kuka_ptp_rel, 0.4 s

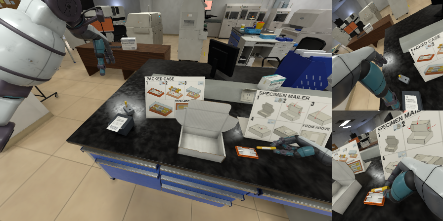R joints -38 59 45 102 137 -40 -16, 451 -596 87, 24 78 -58, 96 -28 2, 1, tips 21 44 153, 24 75 154, 9 56 79. L joints 93 40 -38 105 52 -105 40, 763 222 420, 0 0 -100, -100 0 0, 119, tips 22 14 152, 30 -130 154, 6 -130 154. Torso joints 482. Base. Camera 198 -7 622, 74 -7 -67, -9 -100 0

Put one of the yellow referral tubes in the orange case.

R: PTP_REL {A1 -0.45, A2 0.20, A3 -1.73, A4 2.68, A5 -1.74, A6 3.32, A7 1.30}
R: GRIP(0.0)
L: PTP_REL {A1 -0.05, A2 0.05, A3 0.04, A4 -0.07, A5 0.03, A6 0.09, A7 -0.08}
